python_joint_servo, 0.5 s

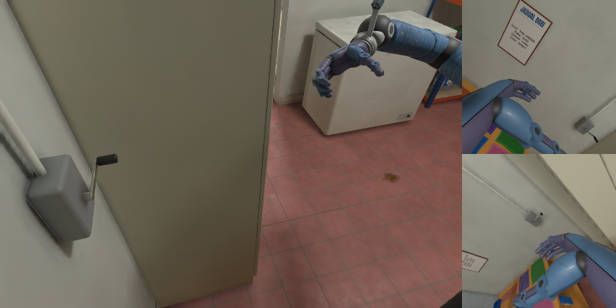R joints 101 107 -77 126 -55 35 -97, 500 -469 1348, 35 94 -2, 88 -33 -34, 90, tips 15 -12 143, 23 93 142, 6 93 142, -10 94 137. L joints 69 47 -24 134 -132 83 -53, 606 169 1437, 54 -82 -19, -83 -55 3, 116, tips 15 27 139, 23 -111 142, 6 -111 142, -11 -111 137. Torso joints 383. Camera 905 23 1662, -18 -71 -68, -96 26 -2
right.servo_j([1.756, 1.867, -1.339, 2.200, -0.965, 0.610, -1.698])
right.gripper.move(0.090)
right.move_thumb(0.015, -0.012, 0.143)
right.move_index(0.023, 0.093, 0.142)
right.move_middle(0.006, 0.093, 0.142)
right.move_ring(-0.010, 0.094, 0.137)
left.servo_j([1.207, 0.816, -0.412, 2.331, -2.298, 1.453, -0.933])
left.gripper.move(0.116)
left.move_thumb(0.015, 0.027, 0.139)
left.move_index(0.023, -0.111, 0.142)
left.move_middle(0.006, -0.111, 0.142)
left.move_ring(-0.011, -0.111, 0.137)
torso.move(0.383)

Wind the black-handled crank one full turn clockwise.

right.servo_j([1.746, 1.577, -1.593, 2.013, -0.311, 0.416, -1.885])
right.gripper.move(0.064)
right.move_thumb(0.015, 0.001, 0.143)
right.move_index(0.023, 0.078, 0.142)
right.move_middle(0.006, 0.078, 0.142)
right.move_ring(-0.010, 0.079, 0.137)
left.servo_j([1.206, 0.819, -0.409, 2.334, -2.296, 1.453, -0.932])
